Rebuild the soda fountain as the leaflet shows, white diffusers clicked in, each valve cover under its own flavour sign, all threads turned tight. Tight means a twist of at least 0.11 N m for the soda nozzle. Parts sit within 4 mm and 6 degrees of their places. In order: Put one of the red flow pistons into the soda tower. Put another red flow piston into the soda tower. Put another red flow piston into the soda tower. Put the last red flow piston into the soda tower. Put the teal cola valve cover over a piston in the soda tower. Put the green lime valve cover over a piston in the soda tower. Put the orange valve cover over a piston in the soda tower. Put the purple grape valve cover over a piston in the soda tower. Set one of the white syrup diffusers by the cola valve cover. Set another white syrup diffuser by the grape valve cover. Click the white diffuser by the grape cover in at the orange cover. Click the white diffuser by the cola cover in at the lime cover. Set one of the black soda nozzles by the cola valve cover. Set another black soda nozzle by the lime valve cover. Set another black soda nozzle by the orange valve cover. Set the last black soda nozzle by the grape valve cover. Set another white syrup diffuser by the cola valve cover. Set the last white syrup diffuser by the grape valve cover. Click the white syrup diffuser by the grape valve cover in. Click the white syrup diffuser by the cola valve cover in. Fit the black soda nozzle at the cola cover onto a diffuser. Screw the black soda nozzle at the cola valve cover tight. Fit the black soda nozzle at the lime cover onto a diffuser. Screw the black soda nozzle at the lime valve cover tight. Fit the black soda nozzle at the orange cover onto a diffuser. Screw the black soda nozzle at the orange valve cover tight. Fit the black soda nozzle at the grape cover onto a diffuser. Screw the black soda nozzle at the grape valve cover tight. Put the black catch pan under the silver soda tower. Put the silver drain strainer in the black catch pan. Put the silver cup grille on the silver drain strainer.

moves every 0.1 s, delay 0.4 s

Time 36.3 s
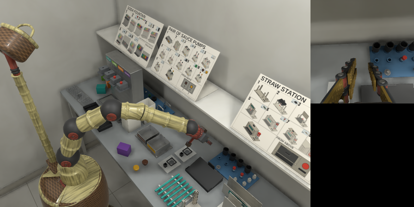C541 R577806515547580537561501421029e443711485

R548523469501501497500
R537518476
R524511485
R511503494
R502499499500500498500
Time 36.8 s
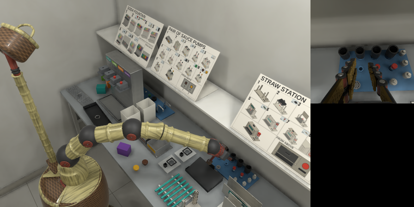C541 R605819496549578539561501421029e466735476

hold
hold
hold
hold
R498499502
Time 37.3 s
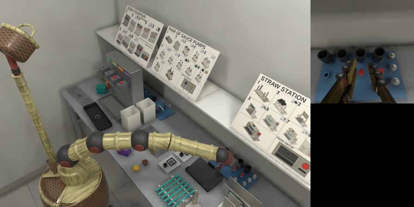C541 R614823490551577539561500421029e475750472

R497498503
R497498502
hold
hold
hold
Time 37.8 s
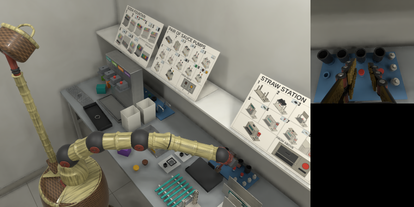C541 R614824490551577539561500421029e475750472

R498509501
R497519501501500500500
R497524501
R498518500501500500485
R498509501500500499500
R498503500
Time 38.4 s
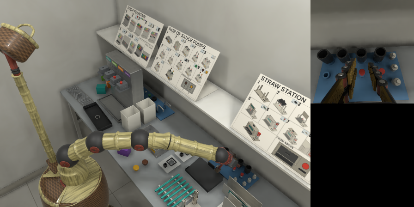C541 R614826490551577539561500421029e475750472

hold
hold
hold
hold
hold
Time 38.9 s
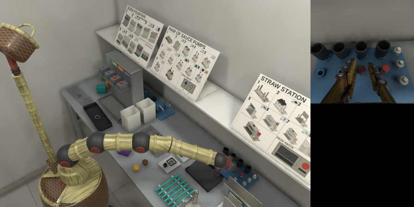C541 R614834490551576539561500420028e476754472

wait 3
R497497500
hold
R497497500
hold
hold
R496484501
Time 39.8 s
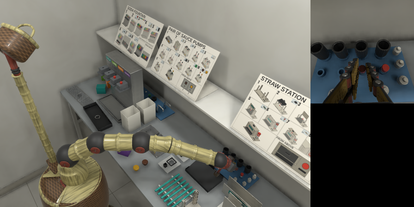C541 R614834490551576539561500421017e476754472

R493471503
R484464509
R472470516
R462473524
R456471528
R450470532
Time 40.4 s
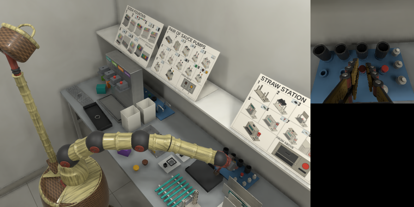C541 R613829491552576540561500420017e475750472

R446470533
R444471535
R445472536
R445473537
R445473536
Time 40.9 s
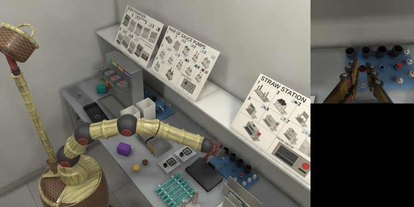C541 R594815503552576539560500420017e458727478

R445473536
R444473536
R444473538
R445473538
R445474538
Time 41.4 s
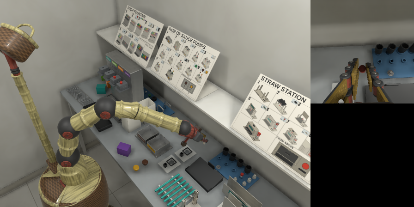C541 R566801521552576539560500420017e434707486

R446474538
R446474539
R446475539
R446475539
R446476539500499501500
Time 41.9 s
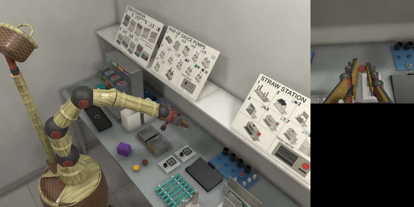C541 R538789539552576539560500420017e409694490

R446475540
R446476540
R446476540
R447476540
R447477541
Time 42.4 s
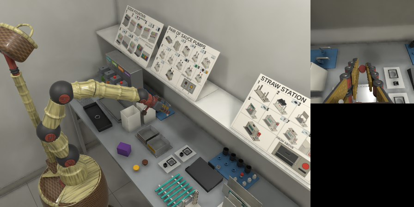C541 R511777559552576539560500420017e388686488

R447477542
R448478542
R448478541500499501500
R450479541
R451479541
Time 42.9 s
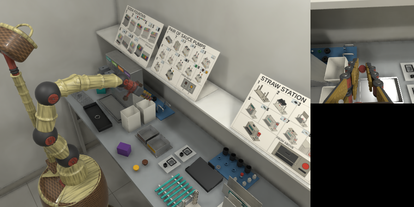C541 R483766579552576539560500420017e376684483

R452481542
R453483544
R455485546
R457488547
R457491549
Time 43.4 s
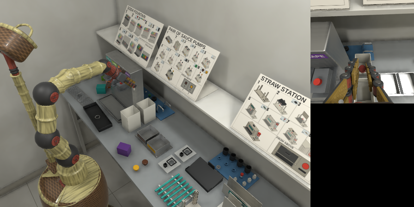C541 R457757600551577539561499420017e375684483

R457495550501500500500
R456498551
R456501551
R459504548
R465508541
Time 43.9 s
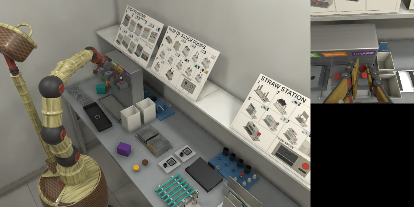C541 R434751624551577538561500420017e377684496

R476512527
R487513514
R496508503
Re499497509
R500499498
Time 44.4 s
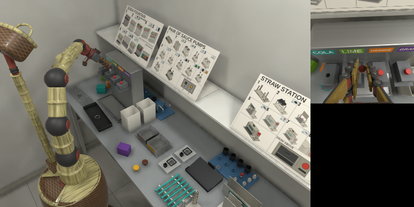C541 R413753650551577538560499420017e375690519

hold
R500500499
R501502498499500501500
R502504497499500502500
R502504497
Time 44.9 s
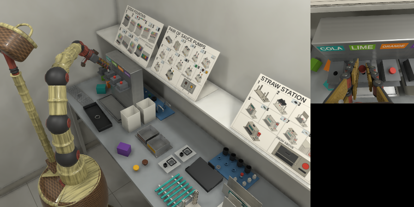C541 R410757654551576539561500420017e374691522

R501504498
R500506498
R500508498
R500512498
R501513499
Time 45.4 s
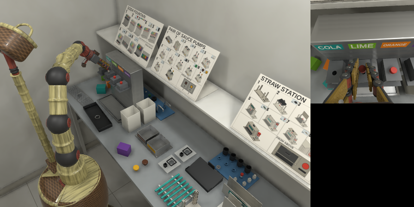C541 R410759654550578538561500420017e374691523

hold
hold
R499498498
hold
hold
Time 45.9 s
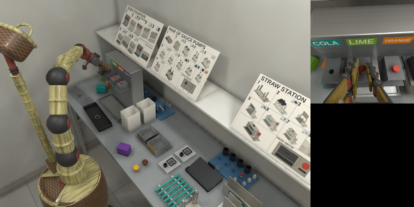C541 R411764654550578538561500420017e375692524

hold
R500498497
R501498496
Re500497506
hold
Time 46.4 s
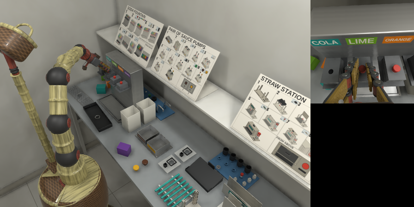C541 R411764654550578538561500420017e374692524

hold
hold
R501498498500500500510
R501498498500500500509
hold
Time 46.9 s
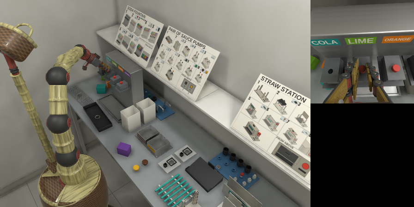C541 R411764654550578539561501421017e375691523

hold
hold
hold
R498494495
R497485486
R501478476500501500500
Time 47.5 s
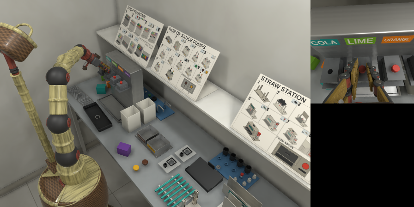C541 R411764653549578539561501420022e375691523

R511479468
R524485463500501501500
R536490457500502501500
R543492452
R545495450500502500500
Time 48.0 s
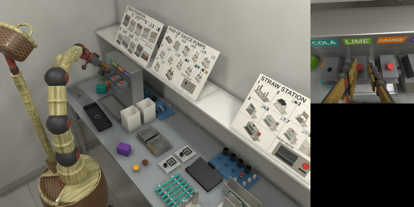C541 R411760649550578538560501420026e375689518

R546498450500502500500
R547501451500502500500
R548503452500502499500
R549507453500503499500
R550510454
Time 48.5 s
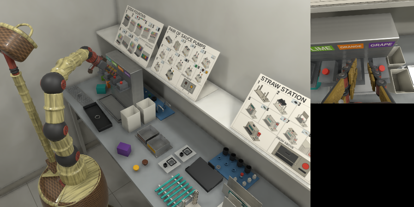C541 R429756627550578538559502419026e377684499

R551512455499503500500
R553514456
R554515456499503499500
R555516456500503499503
R554517456
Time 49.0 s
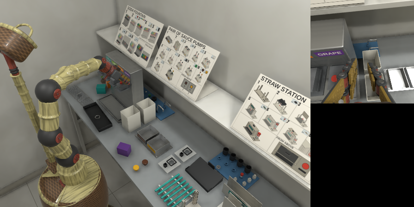C541 R453759604551578537556502417026e376683485

R555517457499502499500
R555517457499503499500
R555518457
R555518457500503499500
R556518457
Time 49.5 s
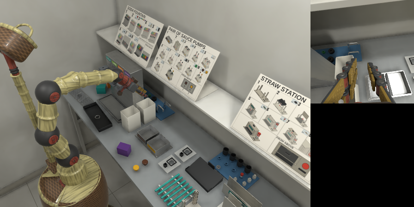C541 R481767582552578535553502416026e377683484

R555519458499503499500
R555520458
R555520458500503499500
R555520458
R555520458500502499500
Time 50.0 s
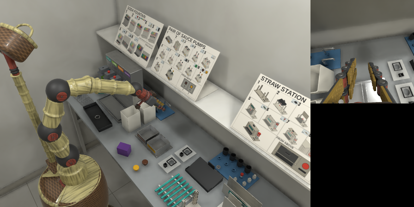C541 R509777561554578533551502414029e388685489

R555520459499502499500
R555521460499503499500
R554522460
R554522460500502498500
R554521460500502498500
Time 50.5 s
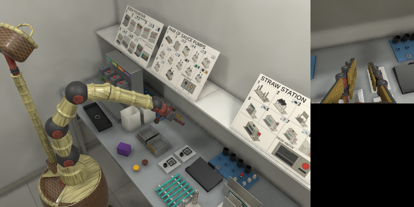C541 R537788539555578531548502412029e408690491

R554522461500503499500
R554522462500503499500
R554523463
R553522463500502499500
R553522463500502498500
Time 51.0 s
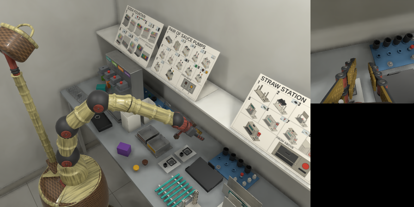C541 R565799518556577529545501411029e431702488

R552522464500502498500
R548520467500502499500
R545518469500502499500
R542517471500502498500
R538516474
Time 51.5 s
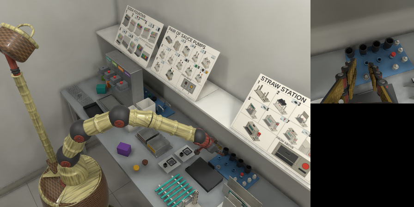C541 R593811498557577527541501409029e455720480

R530513480500501499500
R520508487500501499500
R508503495
hold
hold
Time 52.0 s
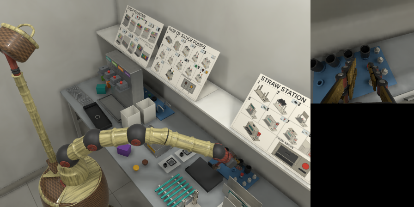C541 R616821481558577525539501408029e473744473

hold
R499500501
R499500501
R498507502
R498517503
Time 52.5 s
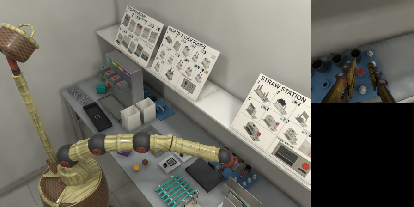C541 R622823478559577525538500408029e477753471

R498523504500501500500
R499521504500501499485
R498512503
R497505501
hold
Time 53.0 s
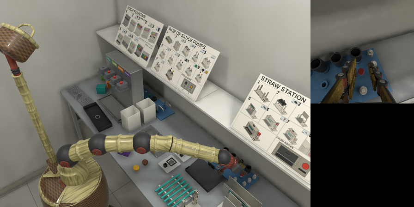C541 R622827478559577525538500408029e478755471

R497499500
hold
hold
hold
hold
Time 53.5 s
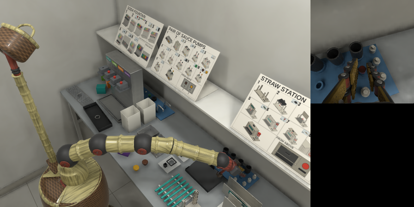C541 R622834480560576524537500407018e478757472

R497485502
R494472504
R485465509
R474471515500499500500
R467476521
R462476525499498501500
R455475531
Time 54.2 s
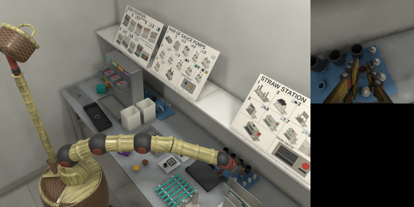C541 R622830480560576524537500407017e477754472

R448472535500498501500
R443470538500497501500
R442471538
R443473539500498501500
R444474539500498501500
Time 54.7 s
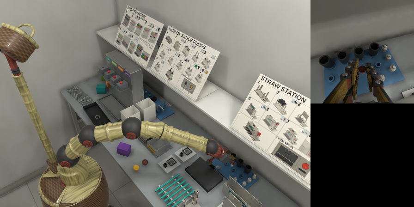C541 R606817491560576525539499408017e464731478

R444474539500497501500
R443474539
R443474539500498502500
R443474540500498502500
R444474540500497501500
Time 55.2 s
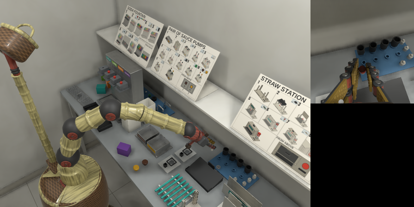C541 R577804511559576526542499409017e440709486

R444475540
R444475540501498501500
R444475541501498501500
R445475541500497501500
R445475541
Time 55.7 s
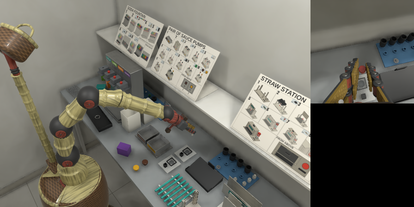C541 R548792531558577528545499411017e416695490

R445475542500498501500
R444476542501498501500
R444476542501497501500
R444477541
R445477542500498501500
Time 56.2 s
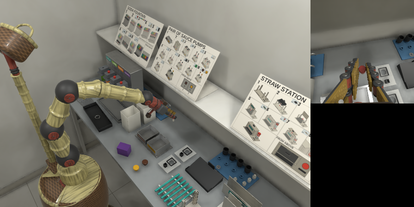C541 R520780551557577530548499412017e393687490

R445477542500498501500
R446477543500497500500
R446478543
R447478542501498501500
R448479542501498501500
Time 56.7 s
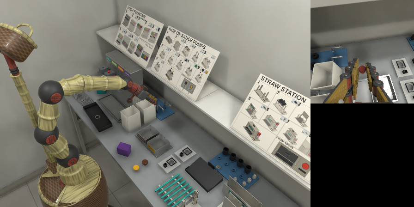C541 R492770572556577532550499413017e378684485

R450480542501497501500
R451481543
R453482545501498501500
R454483546500498500500
R455486548500498500500
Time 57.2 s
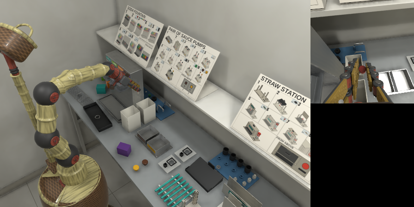C541 R464759594555576533553499415017e375684483

R455488549501498500500
R456492551501498501500
R456494552501498501500
R456496554501498500500
R455498554501497500500
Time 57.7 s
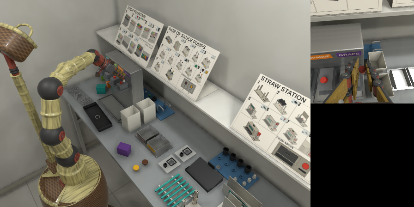C541 R440752617554577535555499417017e377684493

R455500555
R456502554501498500500
R459506550501498500500
R465508544501497500500
R476512529
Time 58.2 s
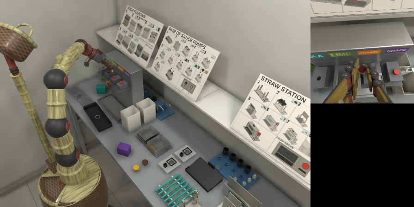C541 R418750645553577536558499418017e376688515

R487513515
R496509503
R500502499
hold
Re500498505
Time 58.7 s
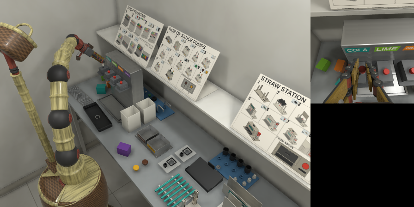C541 R398754669551577538560499420017e370697537

hold
hold
hold
hold
hold
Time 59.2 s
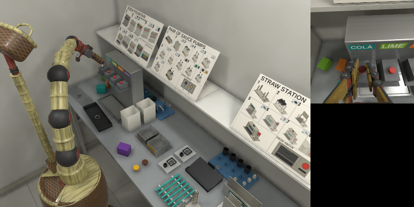C541 R397757670551577539560500420017e370698539

hold
R500498498
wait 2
R501502498501500501500
R502507498501500502500
R502510498
R501509498
R499509498501500500500
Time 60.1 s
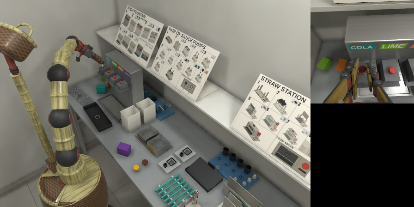C541 R397757670551577539560500420017e370698539

R500510498
R499505498
hold
hold
R500497498
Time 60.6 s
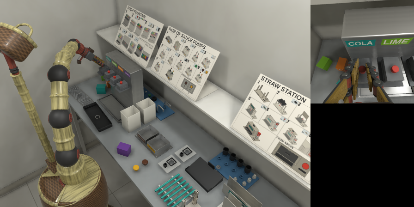C541 R398763670550577540560502420017e370698538

hold
hold
R500498498500500500509
hold
hold
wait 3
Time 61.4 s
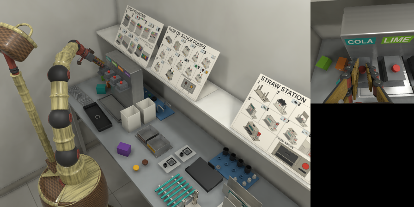C541 R398764670550577540560502420017e370698538

R496494494499500501505
R489486485498500503500
R485487470496499506523
R485499454491498511500
R492518446488499515538
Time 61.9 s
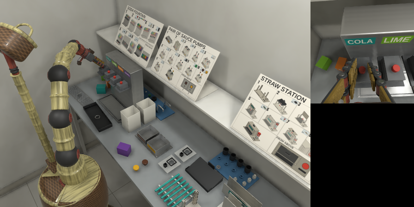C541 R398764670550577539560502420027e370698538

R501533446486500517500
R508543451485500517526
R512545458486500516500
R512538466488500513500
R509526476491501509500
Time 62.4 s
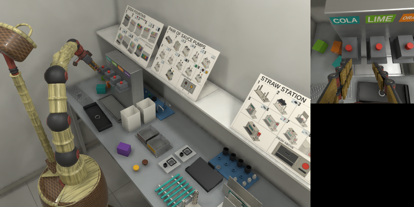C541 R392766652535589530562502421054e372692528

R504513486495501505500
R501504493
hold
hold
hold
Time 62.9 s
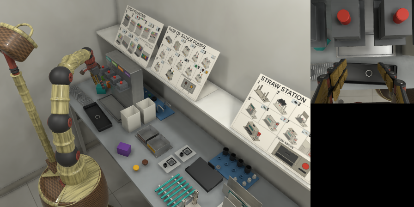C541 R397784635514598512561500421076e378692525

hold
hold
R500499499
hold
hold
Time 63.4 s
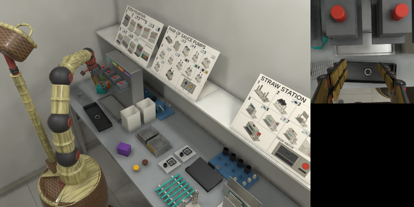C541 R397785634514599511561500421076e378692525

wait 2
B500504500
B500511500
B500519500
B500527500
B500535500
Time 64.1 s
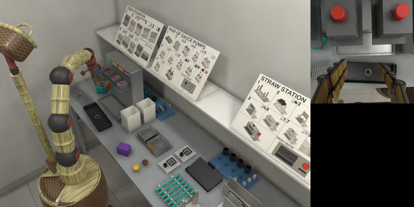C541 R397785634514598511561500421076e378692526

B500542500
B499547500
B499552501
B500555501
B500558500
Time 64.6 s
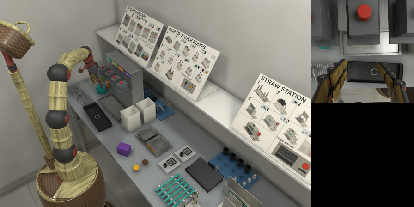C541 R391785643514598511561500421076e372692535

B500560500
B499561500
B499560501
B499558500
B500554500
